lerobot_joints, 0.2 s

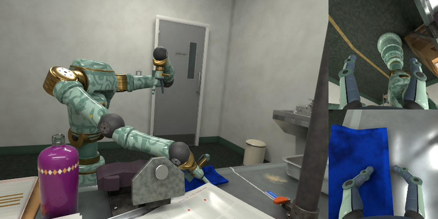R joints 60 -3 -4 30 38 -57 32, 605 -33 12, 44 54 -72, 77 -63 0, 31, tips 0 -21 96, 0 20 97. L joints 101 49 -61 123 -67 115 -10, 305 142 294, 0 0 -100, 0 -100 0, 83, tips 0 50 96, 0 -49 97. Torso joints 335. Camera 718 -652 357, -42 89 -16, 90 44 6
{"right_j1.pos": 60.3, "right_j2.pos": -3.5, "right_j3.pos": -4.4, "right_j4.pos": 30.4, "right_j5.pos": 38.2, "right_j6.pos": -56.8, "right_j7.pos": 31.9, "right_grip.pos": 37, "right_thumb_x.pos": 0.0, "right_thumb_y.pos": -21.2, "right_thumb_z.pos": 96.2, "right_index_x.pos": 0.0, "right_index_y.pos": 20.3, "right_index_z.pos": 96.6, "left_j1.pos": 101.1, "left_j2.pos": 48.7, "left_j3.pos": -61.0, "left_j4.pos": 122.8, "left_j5.pos": -67.3, "left_j6.pos": 115.2, "left_j7.pos": -9.8, "left_grip.pos": 100, "left_thumb_x.pos": 0.0, "left_thumb_y.pos": 49.7, "left_thumb_z.pos": 96.4, "left_index_x.pos": 0.0, "left_index_y.pos": -49.3, "left_index_z.pos": 96.7, "t1.pos": 335.1}

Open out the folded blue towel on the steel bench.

{"right_j1.pos": 59.9, "right_j2.pos": -3.5, "right_j3.pos": -4.6, "right_j4.pos": 31.6, "right_j5.pos": 37.9, "right_j6.pos": -57.4, "right_j7.pos": 32.6, "right_grip.pos": 37, "right_thumb_x.pos": 0.0, "right_thumb_y.pos": -20.4, "right_thumb_z.pos": 96.4, "right_index_x.pos": 0.0, "right_index_y.pos": 20.3, "right_index_z.pos": 96.3, "left_j1.pos": 101.1, "left_j2.pos": 48.7, "left_j3.pos": -61.0, "left_j4.pos": 122.8, "left_j5.pos": -67.3, "left_j6.pos": 115.2, "left_j7.pos": -9.8, "left_grip.pos": 100, "left_thumb_x.pos": 0.0, "left_thumb_y.pos": 49.7, "left_thumb_z.pos": 96.4, "left_index_x.pos": 0.0, "left_index_y.pos": -49.3, "left_index_z.pos": 96.7, "t1.pos": 335.0}
